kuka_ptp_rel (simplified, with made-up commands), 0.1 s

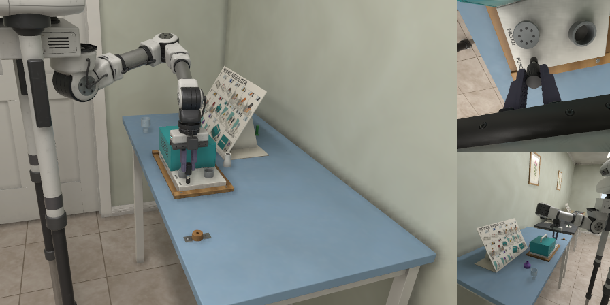R joints -22 103 97 132 85 77 -8, 505 -243 926, 1 1 -100, 98 -18 1, 19. Torso joints 676. Base. Camera -15 -1252 1490, 50 76 -41, 85 -53 7

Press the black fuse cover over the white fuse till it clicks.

PTP_REL {A1 0.18, A2 -0.40, A3 0.84, A4 -0.05, A5 0.85, A6 -0.37, A7 -0.17}
GRIP(0.5)
